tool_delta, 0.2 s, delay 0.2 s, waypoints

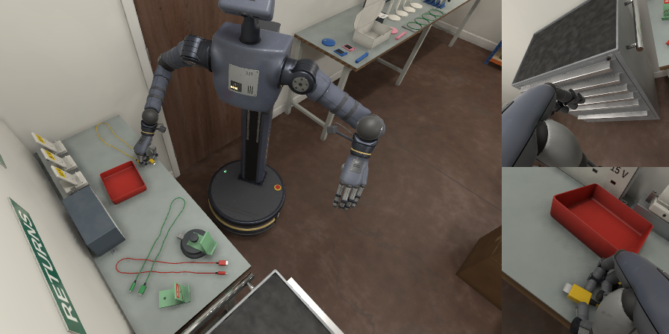R -446 1111 866, 19 97 -15, -61 0 -79, 5, tips 19 32 106, 18 60 108, 6 43 71, -10 40 63, -21 39 57. L 322 785 511, 0 100 0, 33 0 94, 96, tips 15 12 123, 21 -106 124, 4 -106 125, -13 -107 122, -28 -104 102. Base. Camera 1107, 3 79 61, 100 -4 0

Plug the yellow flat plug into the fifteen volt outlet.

R500499503500500500495t502528481i507472479m500500495r500500496l501500497 L501499500 B500500499
